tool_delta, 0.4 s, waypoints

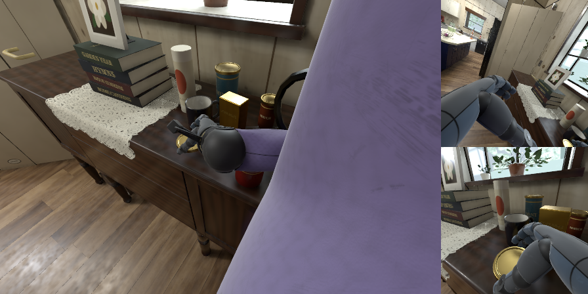R -78 318 351, -61 73 30, 36 -8 93, 71, tips 18 -4 106, 26 82 106, 7 82 106. L -284 89 -34, 37 44 82, 91 0 -41, 83, tips 17 11 104, 26 -92 107, 7 -92 107. Camera 382, 0 71 71, 100 0 0

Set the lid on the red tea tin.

R461492414501493500486t499517502i500489500m500494500 L500500500500500500500
